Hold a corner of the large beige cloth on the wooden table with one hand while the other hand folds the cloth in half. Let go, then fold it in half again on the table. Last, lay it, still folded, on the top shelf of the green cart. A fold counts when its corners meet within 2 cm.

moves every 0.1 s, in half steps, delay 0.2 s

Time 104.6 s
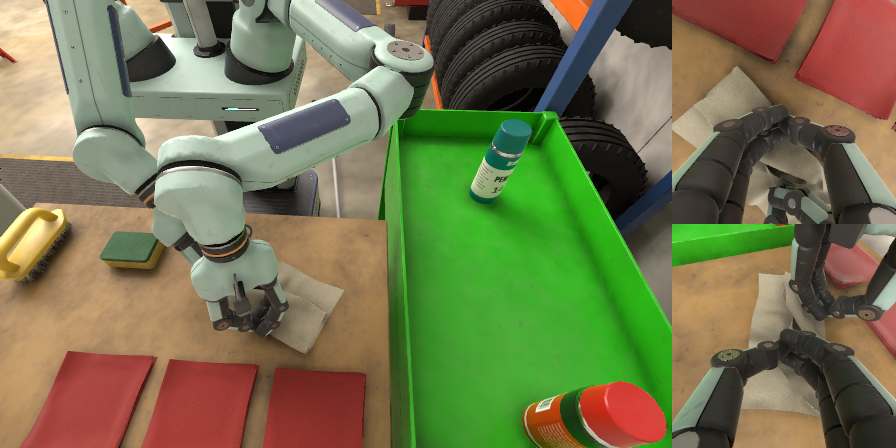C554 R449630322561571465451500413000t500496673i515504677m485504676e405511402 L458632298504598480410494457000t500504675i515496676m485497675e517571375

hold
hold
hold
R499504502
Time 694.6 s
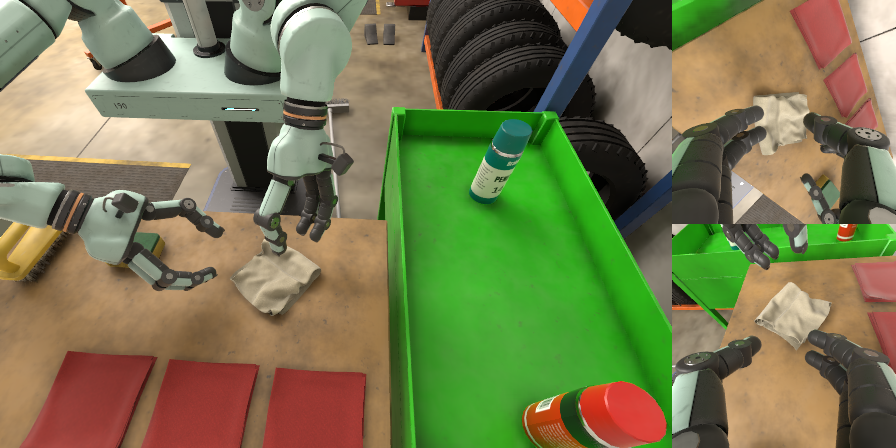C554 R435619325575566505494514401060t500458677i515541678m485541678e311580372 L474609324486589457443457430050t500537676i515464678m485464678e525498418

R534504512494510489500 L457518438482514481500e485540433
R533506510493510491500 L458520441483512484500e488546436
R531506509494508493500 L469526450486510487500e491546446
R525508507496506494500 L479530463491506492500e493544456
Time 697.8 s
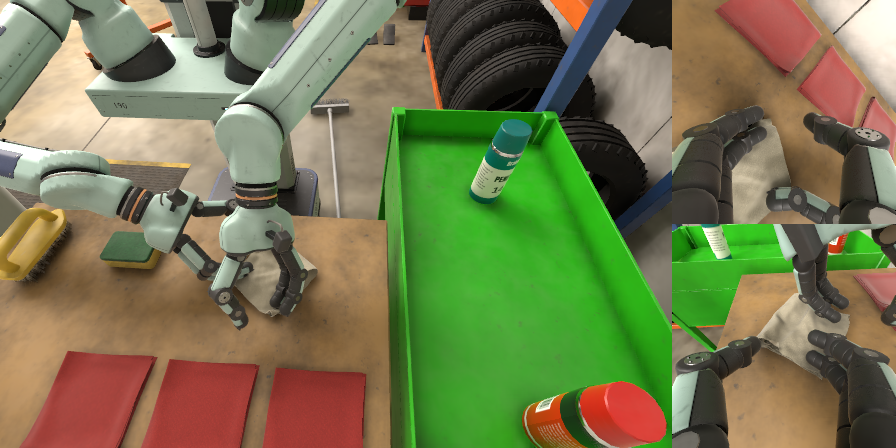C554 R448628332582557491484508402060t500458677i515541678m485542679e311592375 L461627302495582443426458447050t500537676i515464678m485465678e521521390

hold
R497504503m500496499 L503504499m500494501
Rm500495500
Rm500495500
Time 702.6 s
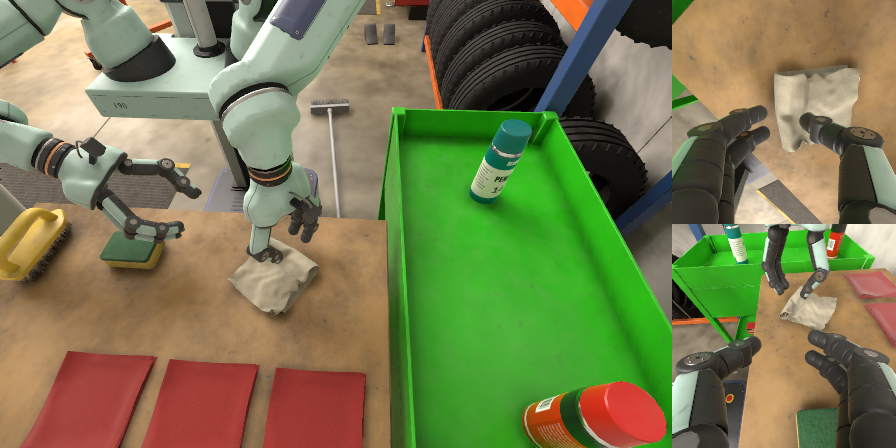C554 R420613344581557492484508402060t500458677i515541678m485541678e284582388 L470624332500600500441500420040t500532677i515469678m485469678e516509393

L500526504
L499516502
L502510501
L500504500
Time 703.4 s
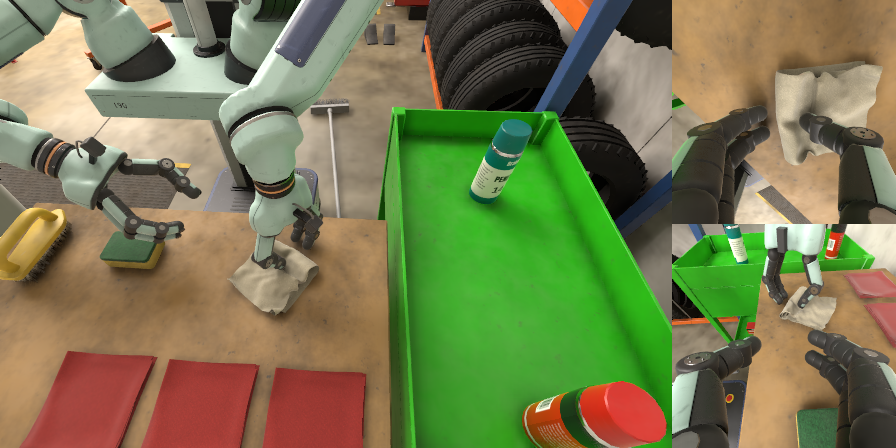C554 R420613344581557492484508402060t500458677i515541678m485541678e284582388 L470631333500600500441500420040t500532676i515469678m485469678e517514391

L498502495t500492500i500509500m500508500
L498502495t500490500i500510500m500510500
L497502497t500499500i500501500m500500501
L495502496t500492498i500507498m500506499
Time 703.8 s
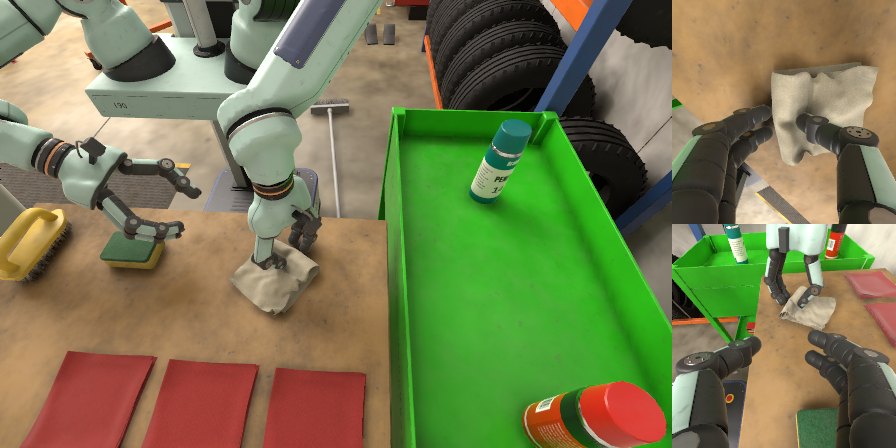C554 R420613344581557492484508402060t500458677i515541678m485541678e284582388 L469631332499600500441500420028t500525676i515476678m485475678e517514391

L495502496t500482493i500515495m500514495
L496502494t500473487i500523491m500522491
L496500494t500479490i500518493m500518493
L495500496t500489496i500511497m500510497
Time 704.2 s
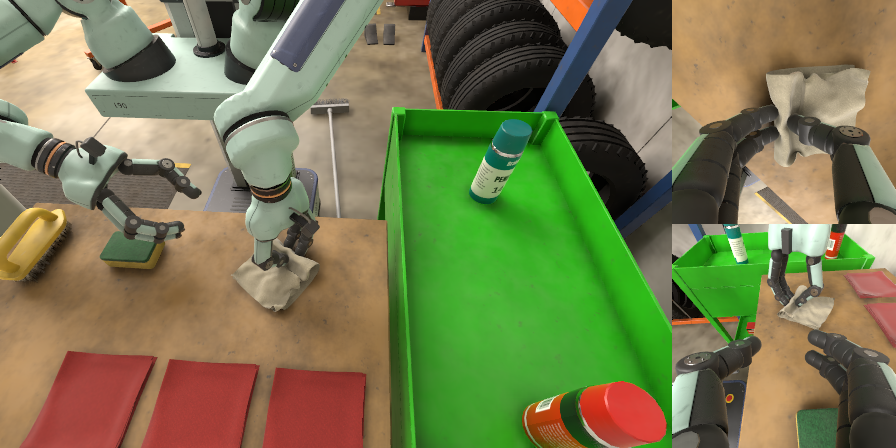C554 R420613344581557492484508402060t500458677i515541678m485541678e284582388 L468632331500600500441500420002t500511672i515487675m485486675e516514390

Lt500492498i500508498m500507499
Lt500494498i500506498m500506498
Lt500497499i500504499m500504499
Lt500500501i500502500m500502500
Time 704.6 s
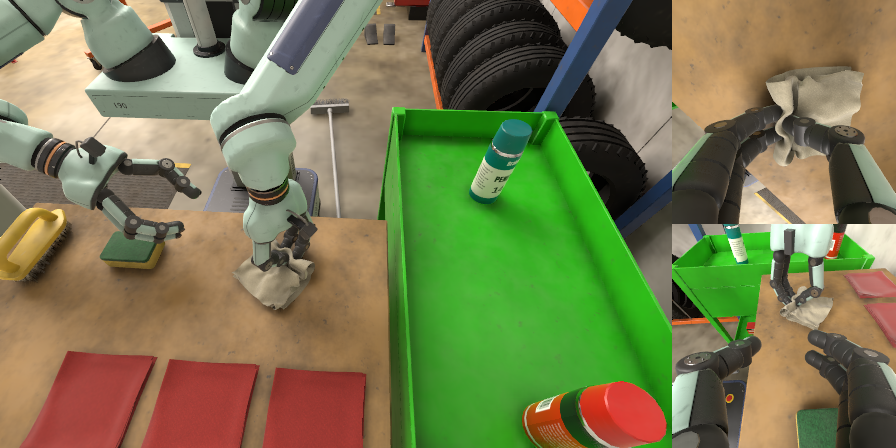C554 R420613344581557492484508402060t500458677i515541678m485541678e284582388 L468632331500600500441500420000t500508672i515490675m485488675e516515389

Lt500493499i500488503m500514494
Li500487502m500516492
Li500487501
Li500491500
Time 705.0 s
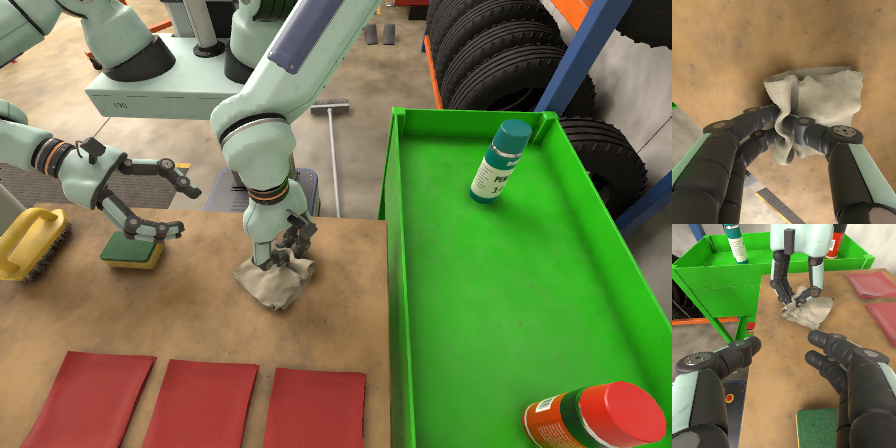C554 R420613344581557492484508402060t500458677i515541678m485541678e284582388 L468632331500600500441500420000t500509673i515486677m485489676e516515389

hold
hold
hold
hold
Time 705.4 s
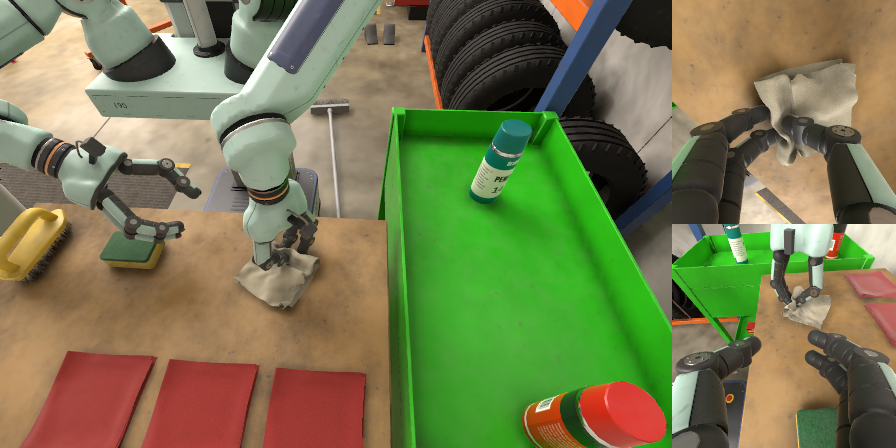C554 R420613344581557492484508402060t500458677i515541678m485541678e284582388 L468632331500600500441500420004t500508674i515472678m485490675e516515389

hold
hold
hold
L499494497498504499500
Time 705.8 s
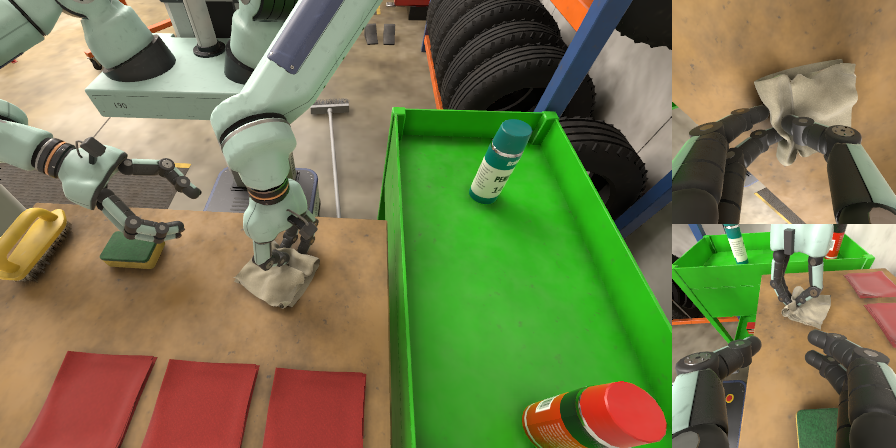C554 R420613344581557492484508402060t500458677i515541678m485541678e284582388 L468632331500600500441500420004t500508674i515471678m485490675e516515389

L500488496497508501500
L498478495497516501500
L497468492495522502500
L493462491495524502500
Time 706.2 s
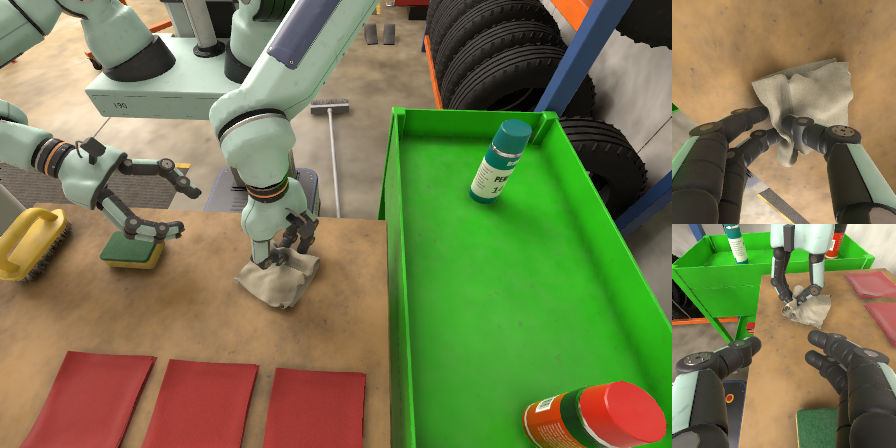C554 R420613344581557492484508402060t500458677i515541678m485541678e284582388 L468630330499600499437499422004t500508674i515471678m485490675e516514389

L494460489495524502500m500514492e511492515
L493458486493522501500e511494515
L492458483492520503500e506490516
L491454481492518503500e503486514
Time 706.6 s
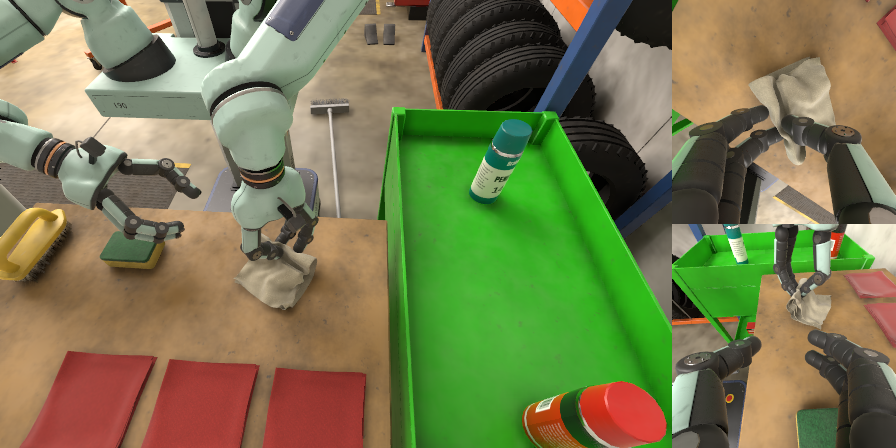C554 R420613344582557492484508402060t500458677i515541678m485541678e284582388 L466623328498600496426496433004t500508674i515471678m485490675e517512392

L490452478492514503500
L490452478492512503500
L490454478492510503500
L489452480492508503500
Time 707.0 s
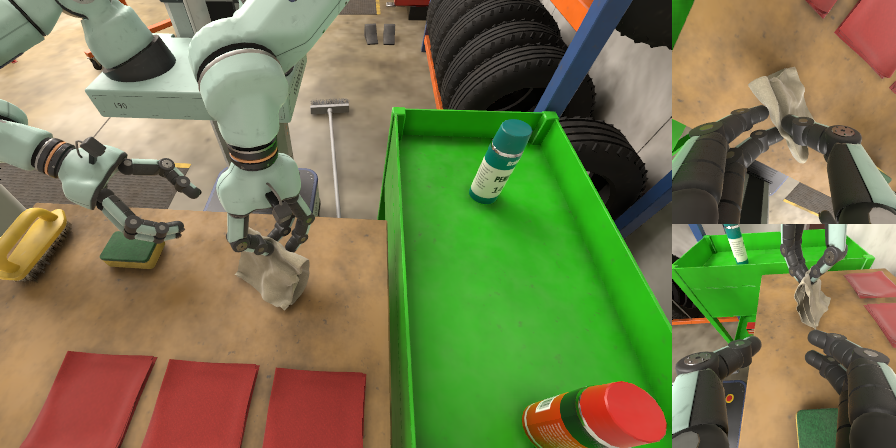C554 R420613344581557492484508402060t500458677i515541678m485541678e284582388 L464612324495599490418490444004t500508674i515471678m485491675e518509395

L490450483492506503500
L492450483492504503500
L493456486494502504500
L494466489495502502500e501494507
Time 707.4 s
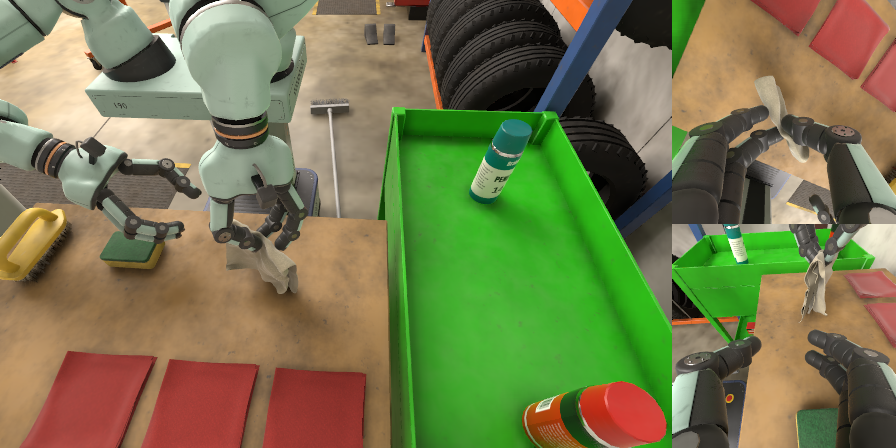C554 R420613344581557492484508402060t500458677i515541678m485541678e284582388 L462602319492598484415485450004t500508674i515471678m485491674e517506398

L497478492
L498490495
hold
hold
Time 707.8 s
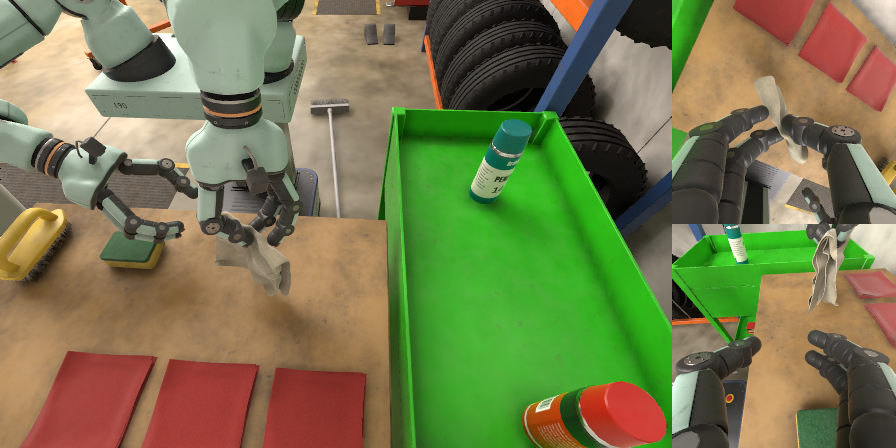C554 R420613344581557492484508402060t500458677i515541678m485541678e284582388 L461595317491598481414483451004t500508674i515471678m485491674e517504400

hold
hold
hold
hold
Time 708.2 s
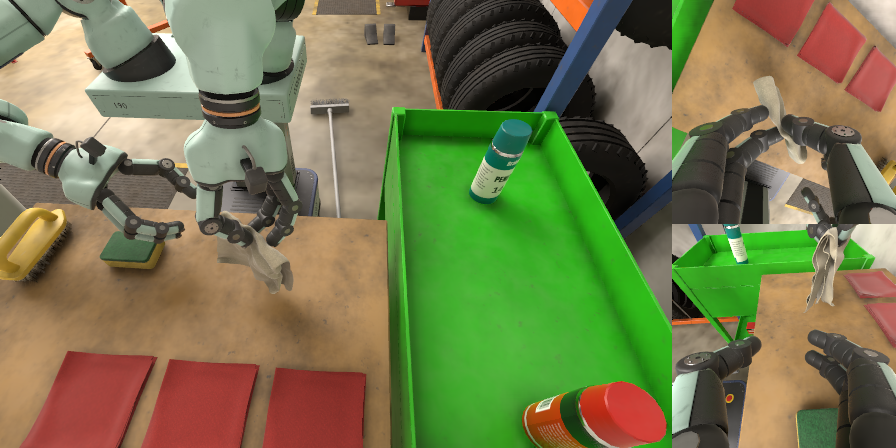C554 R420613344581557492484508402060t500458677i515541678m485541678e284582388 L461595317491598482414483451004t500508674i515471678m485491674e517504400

hold
hold
hold
hold
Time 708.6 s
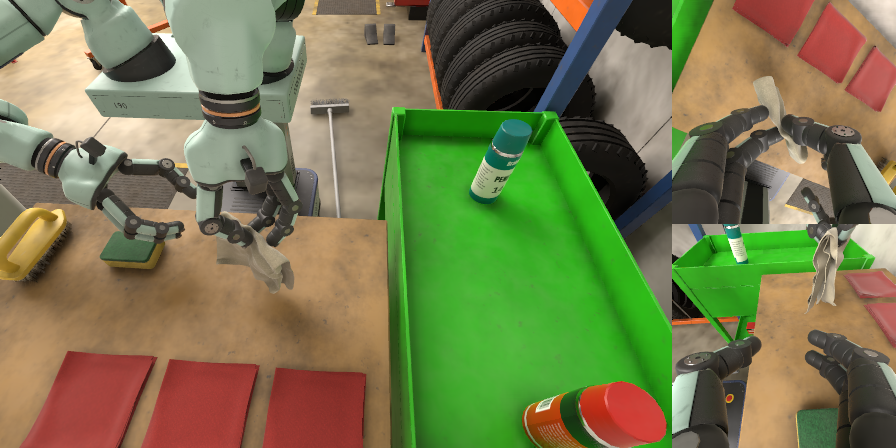C554 R420613344581557492484508402060t500458677i515541678m485541678e284582388 L461595317491598482414483451004t500508674i515471678m485491674e517504400

hold
hold
hold
hold
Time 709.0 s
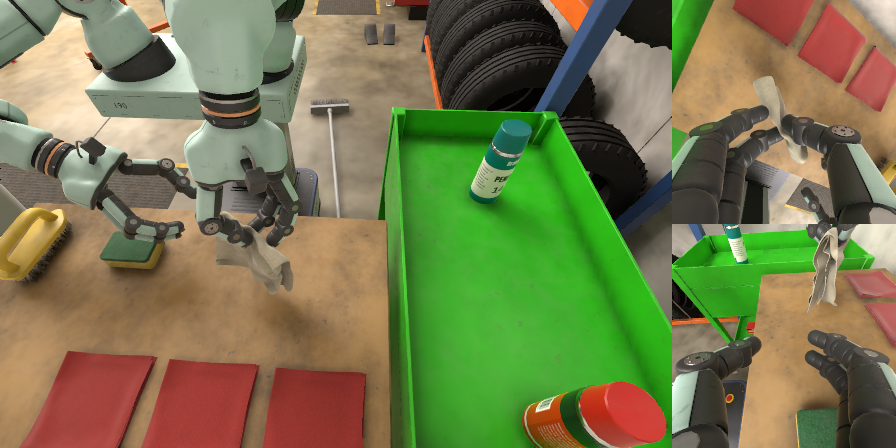C554 R420613344581557492484508402060t500458677i515541678m485541678e284582388 L461595317491598482414483451004t500508674i515471678m485491674e517504400

hold
hold
hold
hold
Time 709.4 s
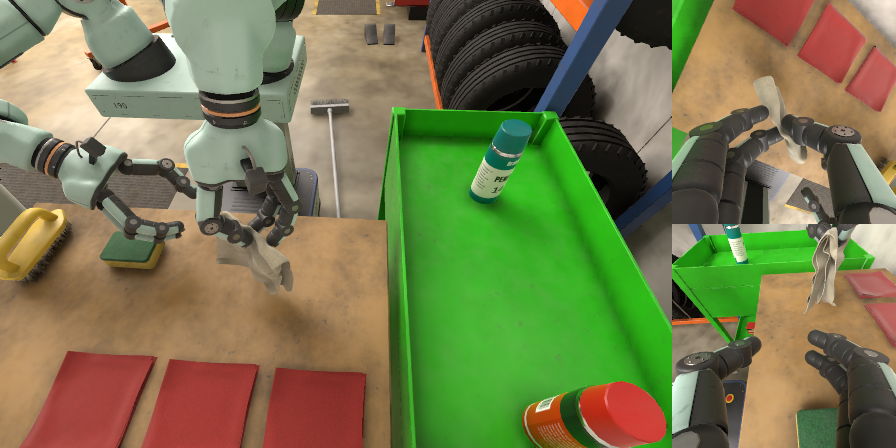C554 R420613344581557492484508402060t500458677i515541678m485541678e284582388 L461595317491598482414483451004t500508674i515471678m485491674e517504400

L513496501498496499500
L530490502497490501500
L554482501496480500500
L574478501496472500500
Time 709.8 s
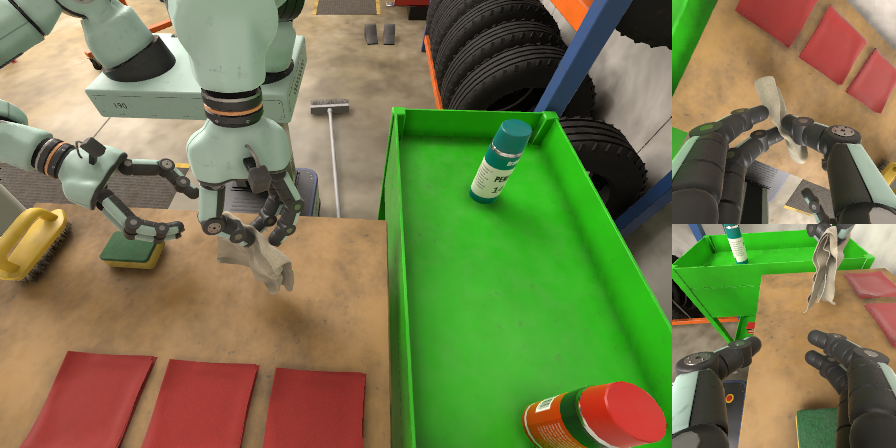C554 R420613344581557492484508402060t500458677i515541678m485541678e284582388 L463595317491598481415482450004t500508674i515471678m485491674e517503400

L584476501494470499500
L587474500494468499500
L591476500494468498500e508478543
L592482498496466498500
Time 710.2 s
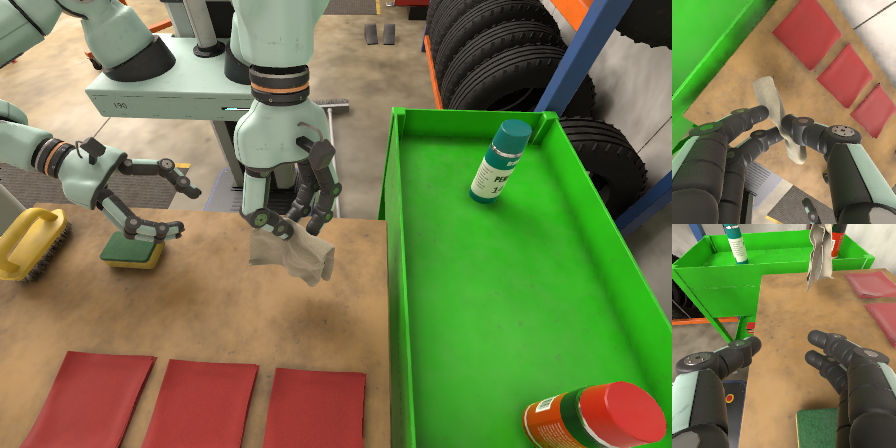C554 R420613344582557492484508402060t500458677i515541678m485541678e284582388 L478590317495597475427480435004t500508674i515471678m485491674e519498409

L597490496496466500500
L601496493496466500500
L603500492496466500500
L602502491496466500500
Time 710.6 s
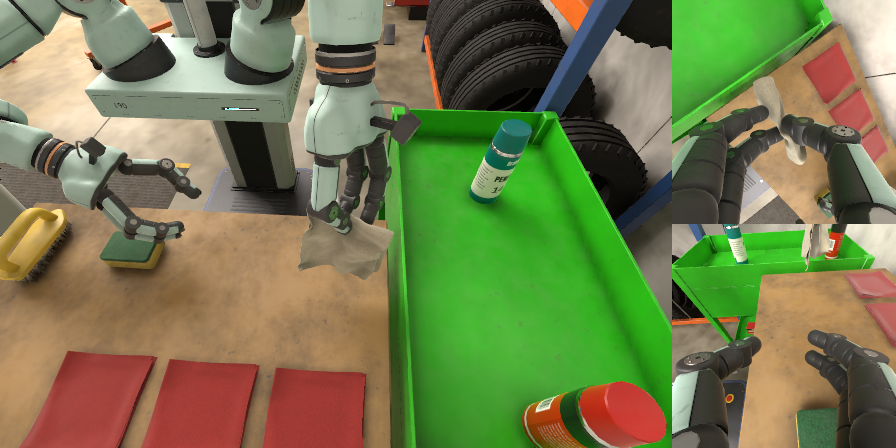C554 R420613344582557492484508402060t500458677i515541678m485541678e284582388 L499587316502596472445477420004t500508674i515471678m485491674e520494417

L603504492496466500500e516510509
L604502490496466500500
L604502490496466500500
L602502489496466500500
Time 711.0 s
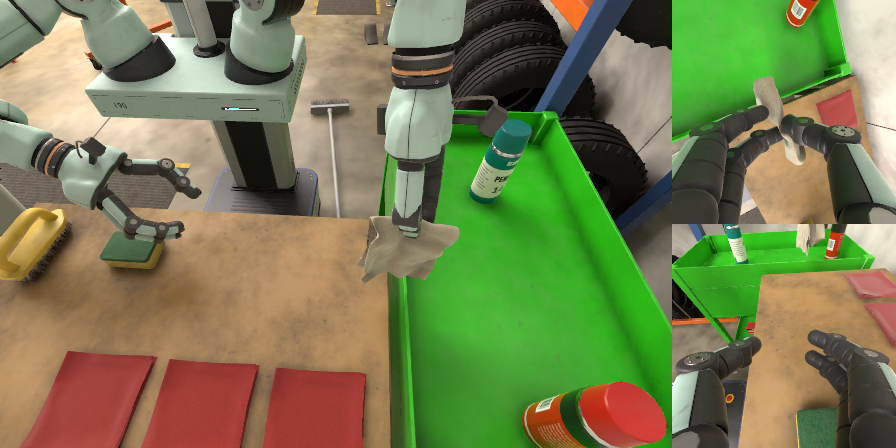C554 R420613344581557492484508402060t500458677i515541678m485541678e284582388 L521587315508595470467475409004t500508674i515471678m485491674e523494420

L600506491496466500500
L598512490496468498500
L591522487498472499500
L581530483499476502500
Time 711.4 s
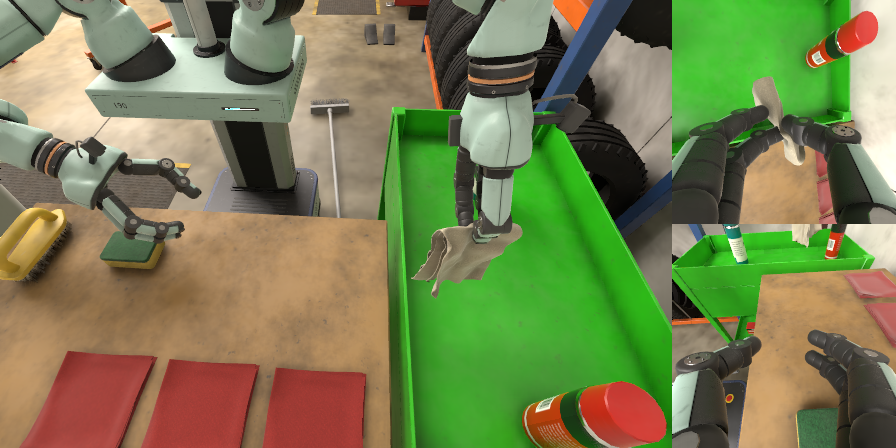C554 R420613344581557492484508402060t500458677i515541678m485541678e284582388 L543588313515594471490472405004t500508674i515471678m485491674e526498419

L576538480499478502500e525552472
L575542482500478500500
L573544481500480500500
L571542481500480500500
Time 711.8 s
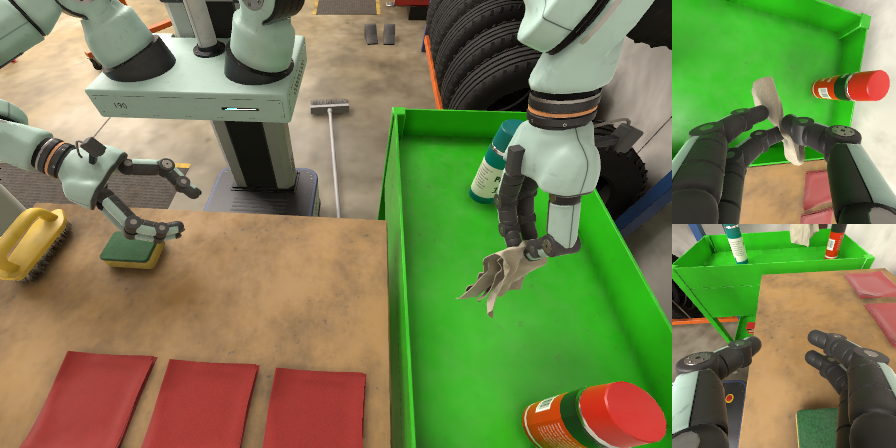C554 R420613344581557492484508402060t500458677i515541678m485541678e284582388 L560595310518595474508472404004t500508674i515471678m485491674e530507414

L574544480499480502500
L574544480499480502500
L571542481502480501500
L565538480500480500500
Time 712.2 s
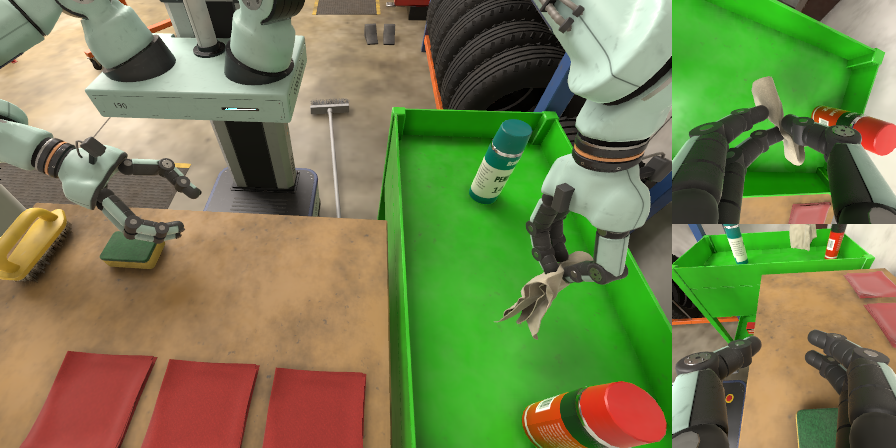C554 R420613344581557492484508402060t500458677i515541678m485541678e284582388 L576605306520595477523473406004t500508674i515471678m485491674e534520405

L550530485500484500500
L534520491500490500500
L515508496
hold
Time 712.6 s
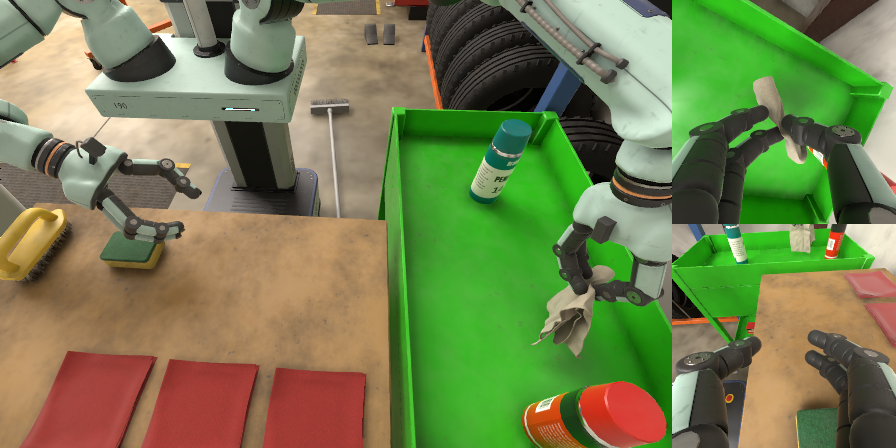C554 R420613344581558492484508402060t500458677i515541678m485541678e284582388 L589612303521596481535474410004t500508674i515471678m485491674e533535395

L500498500499500497500
hold
hold
hold
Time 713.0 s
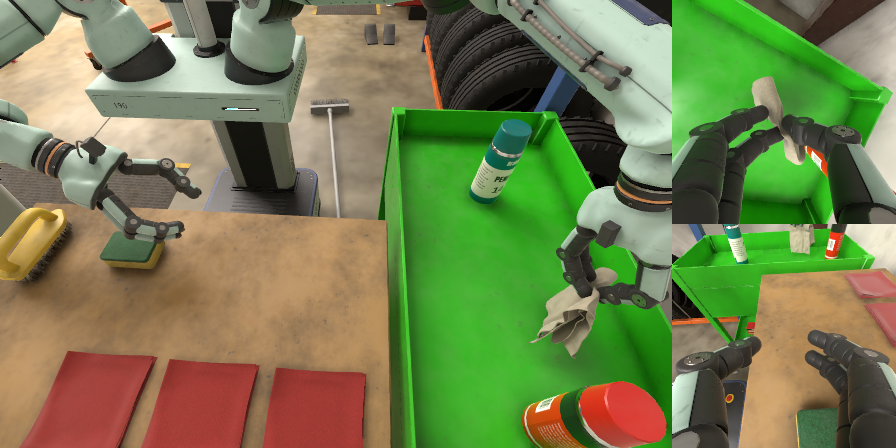C554 R420613344581557492484508402060t500458677i515541678m485541678e284582388 L590613302522596481535474410004t500508674i515471678m485491674e533538394

L498504504
L495510507498500499500
L490518513
L482524521496500498500
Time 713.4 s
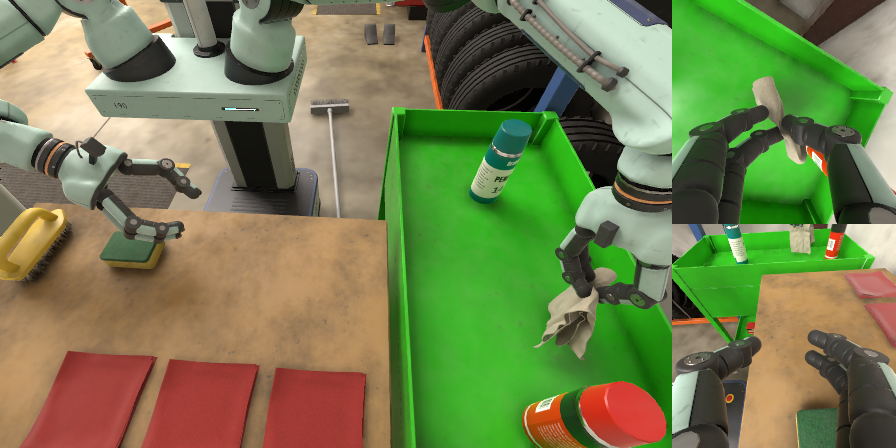C554 R420613344581557492484508402060t500458677i515541678m485541678e284582388 L590614303522596481535474410004t500508674i515471678m485491674e533537394

L477526527497500497500
L474524530497500497500
L471520531495498496500
L471520533495498496500
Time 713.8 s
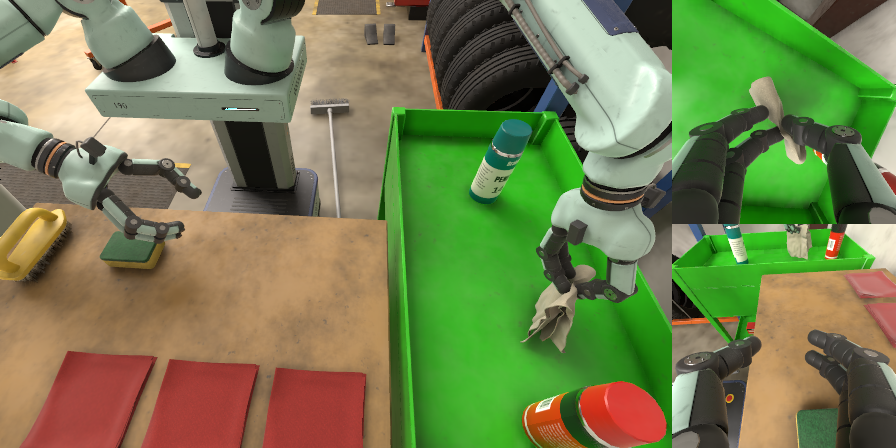C554 R420613344581557492484508402060t500458677i515541678m485541678e284582388 L587618307524595479535471411004t500508674i515471678m485491674e536531401

L472520536495498496500
L472522536493500495500
L472524534493500495500
L472524534493498495500
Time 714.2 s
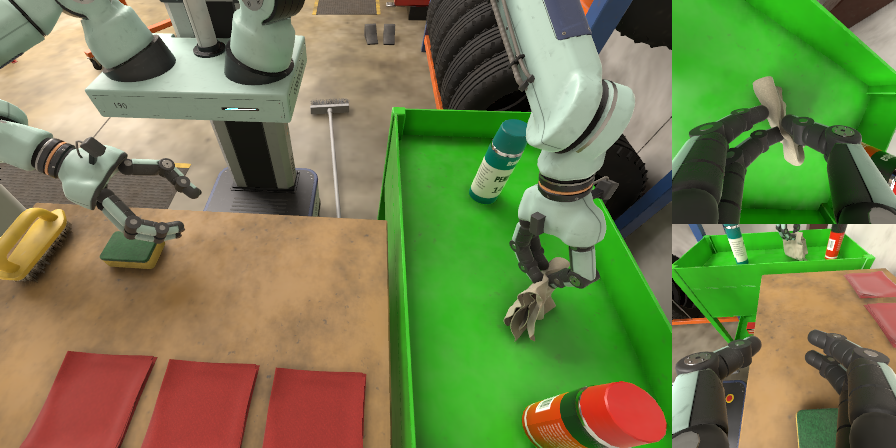C554 R420613344581557492484508402060t500458677i515541678m485541678e284582388 L580623314528593475535466413004t500508674i515471678m485491674e536522407

L473524532493498495500
L475524528495500496500
L480518522497500497500
L486512513e498494504
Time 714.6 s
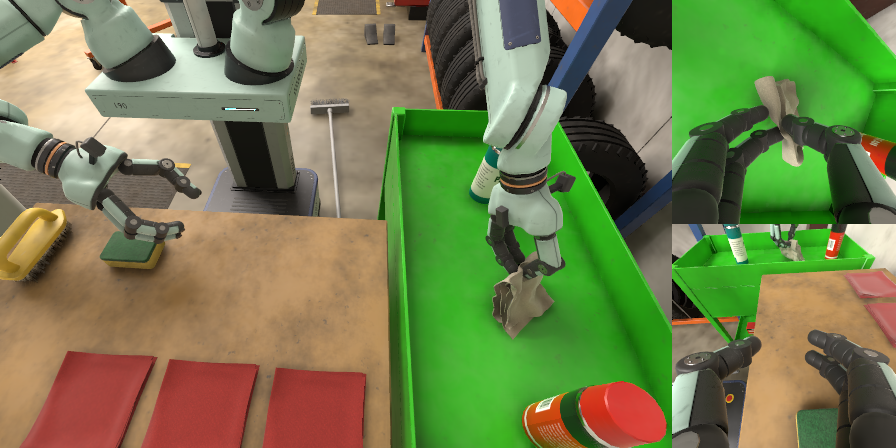C554 R420613344581557492484508402060t500458677i515541678m485541678e284582388 L575628320532590471534461415004t500508674i515471678m485491674e534515411

hold
L498502504
hold
hold
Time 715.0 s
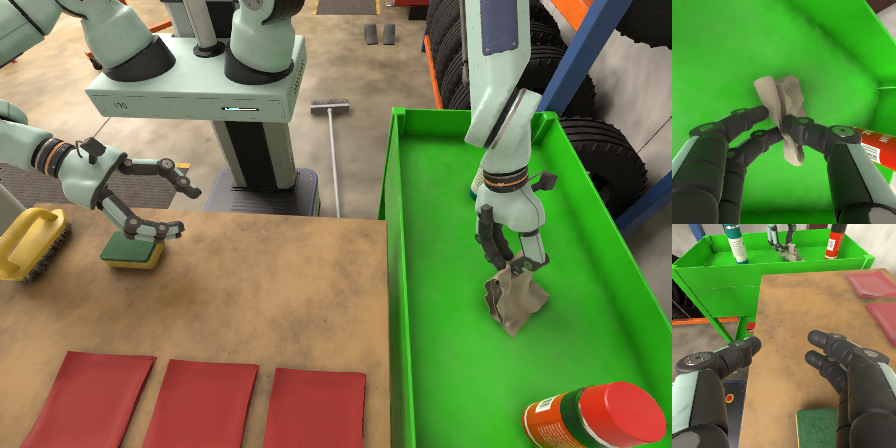C554 R420613344581557492484508402060t500458677i515541678m485541678e284582388 L572630323533589470533459415004t500508674i515471678m485491674e533513412

hold
hold
L501496498
L504492495
